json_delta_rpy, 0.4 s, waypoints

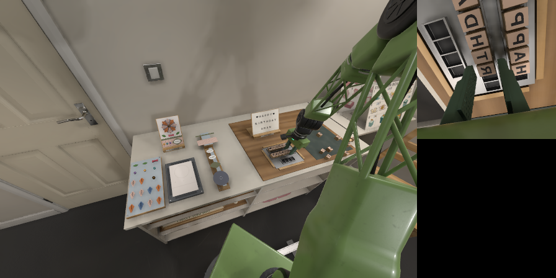R 698 101 31, -1 0 -100, 67 75 0, 33. Base. Camera 8 237 687, 59 36 -73, 52 -85 0

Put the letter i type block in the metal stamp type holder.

{"arm": {"position": {"x": 27.3, "y": -4.8, "z": 36.3}, "rotation": {"roll": -0.7, "pitch": 0.2, "yaw": 2.0}}, "base": {"forward": -0.1, "left": 0.1, "turn_left": 0.0}}
